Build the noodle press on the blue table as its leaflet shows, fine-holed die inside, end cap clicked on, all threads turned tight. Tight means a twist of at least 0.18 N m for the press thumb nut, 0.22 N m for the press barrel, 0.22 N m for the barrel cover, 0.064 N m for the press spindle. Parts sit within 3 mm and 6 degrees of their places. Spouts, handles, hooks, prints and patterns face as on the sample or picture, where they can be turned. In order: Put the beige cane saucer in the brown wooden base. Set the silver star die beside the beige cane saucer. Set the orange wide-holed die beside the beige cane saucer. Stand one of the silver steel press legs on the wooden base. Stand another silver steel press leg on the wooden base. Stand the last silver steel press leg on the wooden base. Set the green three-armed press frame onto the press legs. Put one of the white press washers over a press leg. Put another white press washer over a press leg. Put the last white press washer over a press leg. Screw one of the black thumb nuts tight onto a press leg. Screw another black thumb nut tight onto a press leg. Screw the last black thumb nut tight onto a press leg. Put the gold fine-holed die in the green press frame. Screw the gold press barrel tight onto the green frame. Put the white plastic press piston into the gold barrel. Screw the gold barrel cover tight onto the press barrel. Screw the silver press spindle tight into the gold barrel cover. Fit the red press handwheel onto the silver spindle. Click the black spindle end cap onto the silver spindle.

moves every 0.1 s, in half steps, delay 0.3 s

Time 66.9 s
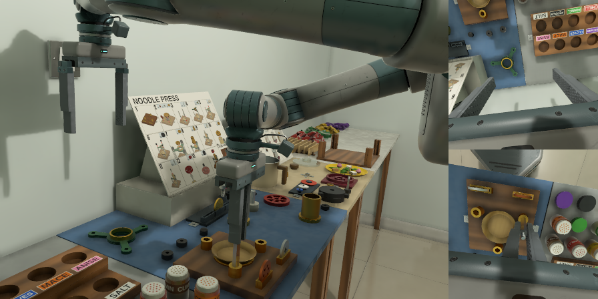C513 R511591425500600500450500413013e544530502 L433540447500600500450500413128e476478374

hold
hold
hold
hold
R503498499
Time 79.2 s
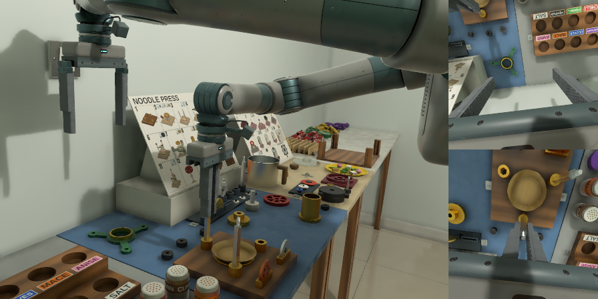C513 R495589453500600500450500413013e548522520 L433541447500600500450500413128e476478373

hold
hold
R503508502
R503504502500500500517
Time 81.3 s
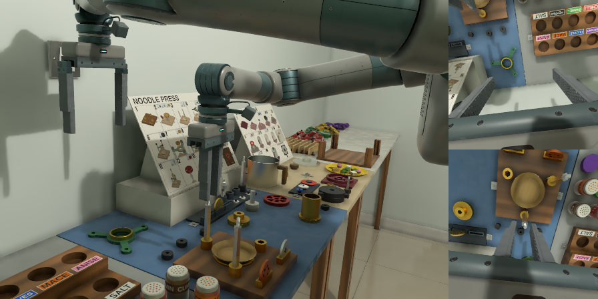C513 R495577454500600500450500413030e547516521 L433541447500600500450500413128e476477373

R537486644e574486601
R539488645e579486597
R538488647e585480596
R538488647e586486587
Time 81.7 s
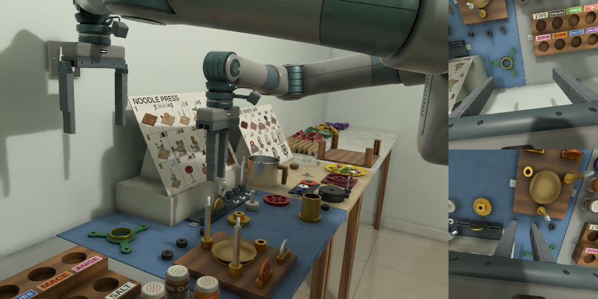C513 R499572471500600500450500413030e553513533 L433541448500600500450500413128e476477373

R538490647e587486581
R538494647e588488574
R538498647
R538500647
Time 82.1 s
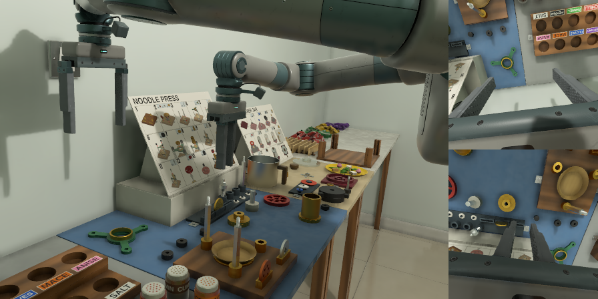C513 R504570494500600500450500413030e566510549 L433541448500600500450500413128e476477373

R538504647
R538508647
R536510646
R536512646
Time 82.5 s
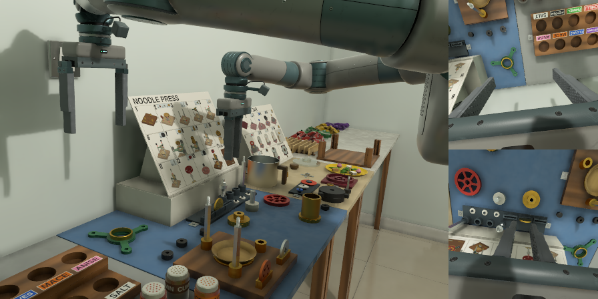C513 R510570516500600499450499413030e580508560 L433541448500600500450500413128e476477373

R536512646e570490533
R537512644
R537512641
R535510633
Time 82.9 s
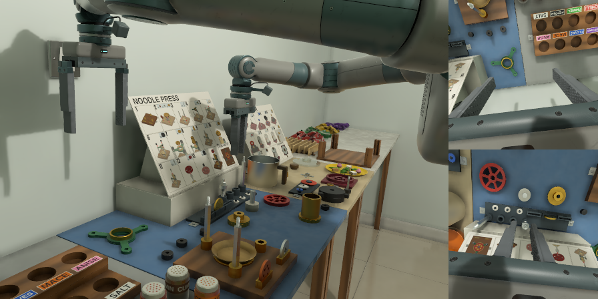C513 R515572539500600499450499413030e594508568 L433540448500600500450500413128e476477373

R528508608
R521506580
R513502545
hold
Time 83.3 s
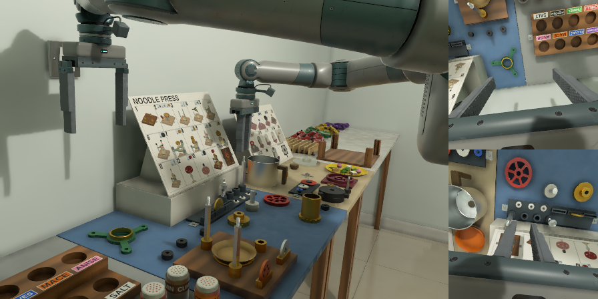C513 R520574561500600499450499413030e604506572 L433540448500600500450500413128e476477373

hold
hold
hold
hold
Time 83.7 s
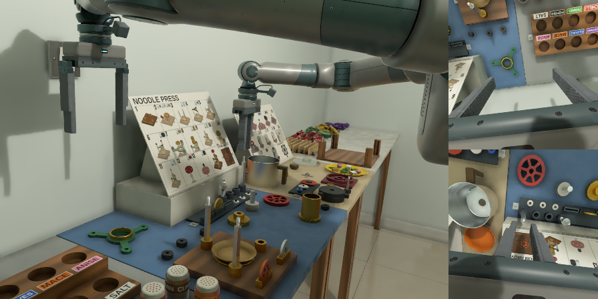C513 R522575569500600499450499413030e608506574 L433540448500600500450500413128e476477373

hold
hold
R501498496
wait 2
R501504496
R501514496
R502530497
R502544497
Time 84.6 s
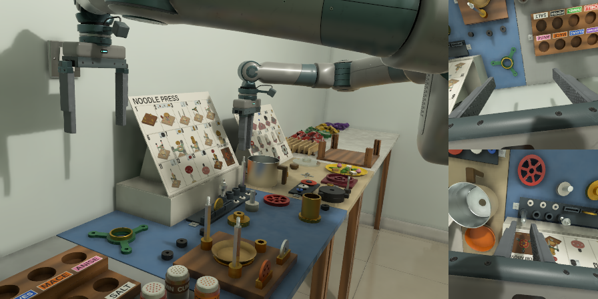C513 R522575569500600500450500413030e608506574 L433540448500600500450500413128e476477373

R501556498
R502564497
R502566497e491526492
R501562496
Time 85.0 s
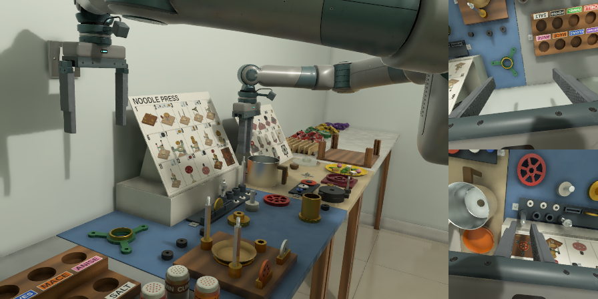C513 R522577568500600500450500413030e608508573 L433540448500600500450500413128e476477373

R502550497
R502536497
R501520498
hold
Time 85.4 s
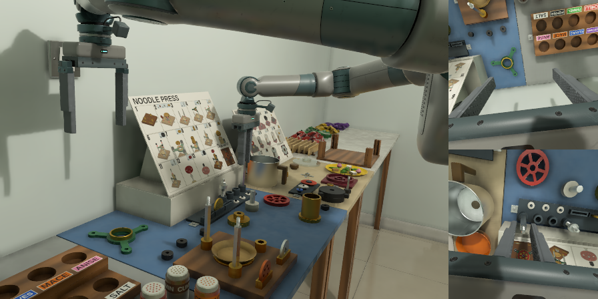C513 R522588568500600500450500413030e607512572 L433540448500600500450500413128e476477373

hold
R502498497500500500470
hold
hold
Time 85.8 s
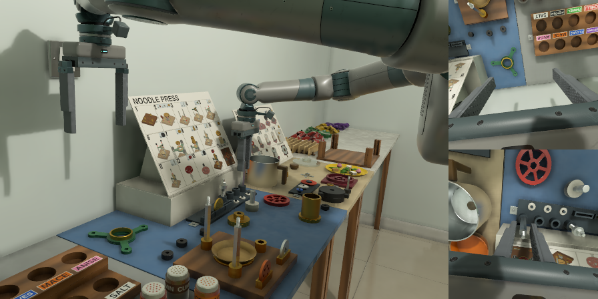C513 R522593568500600500450500413030e607514572 L433540448500600500450500413128e476477373

R501498498
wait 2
R501486498
R501472496
R500448493
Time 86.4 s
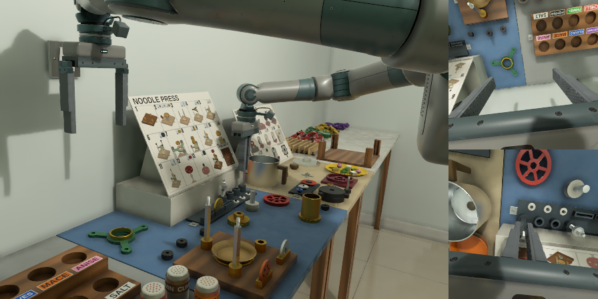C513 R522594568500600500450500413013e607514572 L433540448500600500450500413128e476477373

R499432480
R495434451
R488448414
R484468385e460498487
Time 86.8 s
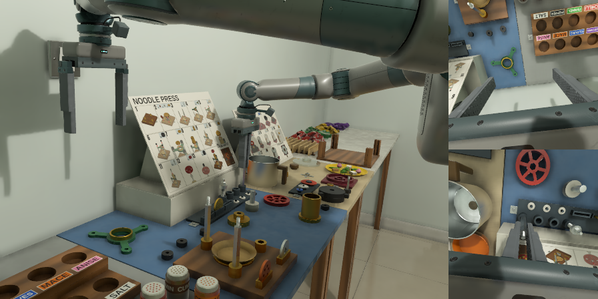C513 R522590568500600500450500413013e607513572 L433541448500600500450500413128e476477373

R480482366e447504481
R478488354e441508477
R479492350e431512470
R481492349
